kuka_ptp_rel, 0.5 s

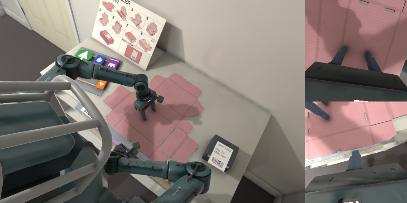R joints 66 14 -116 125 20 -101 122, 315 -30 17, 61 -2 -79, -2 -100 1, 0. L joints 73 24 -94 76 90 -61 -43, 511 49 17, -1 -32 -95, -100 3 0, 59. Torso joints 424. Base. Camera 65 -217 968, 46 26 -85, 62 -78 9

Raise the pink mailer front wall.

R: PTP_REL {A1 0.11, A2 -1.18, A3 -1.05, A4 -5.41, A5 -1.29, A6 3.51, A7 -0.29}
R: GRIP(0.3)
L: PTP_REL {A1 -0.21, A2 -0.16, A3 0.02, A4 -0.56, A5 0.10, A6 0.11, A7 -0.45}
L: GRIP(59.5)
